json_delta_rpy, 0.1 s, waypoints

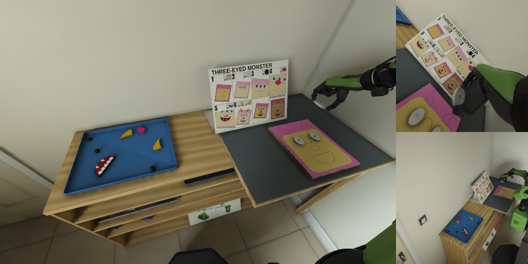R 568 -550 208, 18 -6 -98, 90 40 15, 32, tips 15 13 125, 15 76 125, 6 44 66, -10 42 59. Base. Head -7 46. Camera 130 -10 550, 69 -8 -72, -12 -99 0

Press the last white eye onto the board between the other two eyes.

{"arm": {"position": {"x": 0.0, "y": 0.0, "z": -70.0}, "rotation": {"roll": -2.6, "pitch": -1.0, "yaw": -1.9}, "grip": 0.17, "thumb": {"thumb_x": 0.5, "thumb_y": 6.8, "thumb_z": -0.3}, "index": {"index_x": 0.6, "index_y": -6.0, "index_z": -0.8}, "middle": {"middle_x": 0.0, "middle_y": 0.0, "middle_z": -0.1}, "ring": {"ring_x": 0.0, "ring_y": 0.0, "ring_z": -0.1}}, "head": {"pan": 0.0, "tilt": -0.2}}
